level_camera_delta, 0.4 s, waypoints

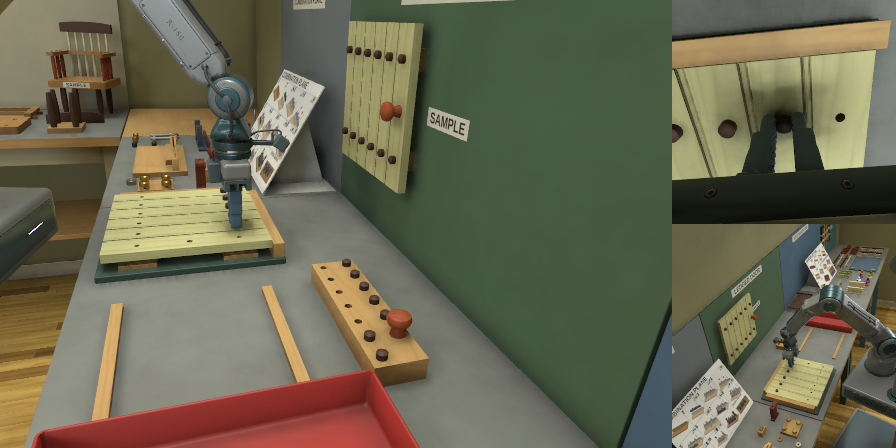R -171 344 835, 0 100 0, 31 0 -95, 13. Base. Camera 1212, 2 38 92, 100 -5 0

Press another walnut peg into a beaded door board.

R500499500500500500512 B500500500
